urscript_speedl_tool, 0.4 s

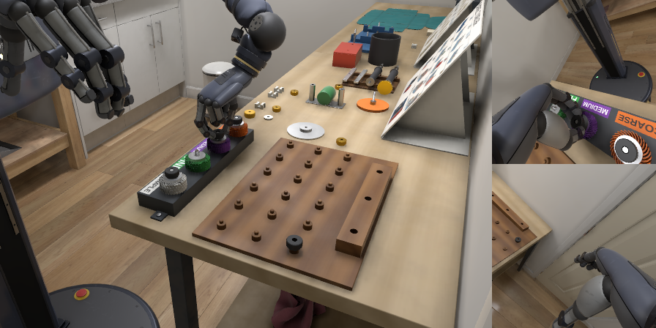R -169 140 370, 0 100 0, 96 0 -27, 96, tips 15 -12 123, 21 106 124, 4 106 125, -13 107 122, -28 104 102. L -61 395 800, 0 100 -1, 91 0 42, 17, tips 15 -31 124, 24 -62 125, 7 -63 125, -10 -43 56, -22 -42 51. Base. Camera 472, 0 51 86, 100 1 0

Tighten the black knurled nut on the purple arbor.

speedl(in_tool([0.000, 0.000, 0.000, 0.00, 0.00, 0.00]), a=5) # right
rq_move(0) # right
set_thumb([0.000, 0.000, 0.000]) # right
set_index([0.000, 0.000, 0.000]) # right
set_middle([0.000, 0.000, 0.000]) # right
set_ring([0.000, 0.000, 0.000]) # right
set_little([0.000, 0.000, 0.000]) # right
speedl(in_tool([0.002, 0.002, 0.000, -0.01, 0.01, 2.00]), a=5) # left
rq_move(251) # left
set_thumb([-0.003, 0.003, 0.000]) # left
set_index([0.000, 0.000, 0.000]) # left
set_middle([0.000, 0.000, 0.000]) # left
set_ring([0.000, 0.000, 0.000]) # left
set_little([0.000, 0.000, 0.000]) # left
set_base([0.000, 0.000, 0.000])
